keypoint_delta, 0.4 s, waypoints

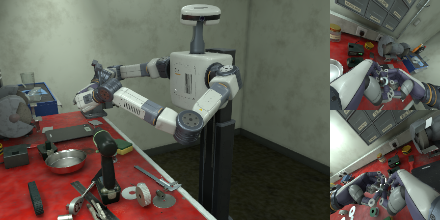R -336 334 1166, 37 39 -85, -93 24 -29, 0, tips 18 34 106, 19 53 108, 6 45 63, -10 43 56, -22 42 51. L -343 318 1175, -18 39 90, 94 -20 27, 15, tips 16 -25 108, 17 -63 109, 6 -45 63, -10 -43 56, -22 -42 51. Base. Camera 526, 0 30 96, 100 1 0

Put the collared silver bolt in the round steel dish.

R500500500t499506497i503487490m500500500r500500500l501499500 L501500500495500499503499502t500501500i500499500m500500500r500500500l501500500
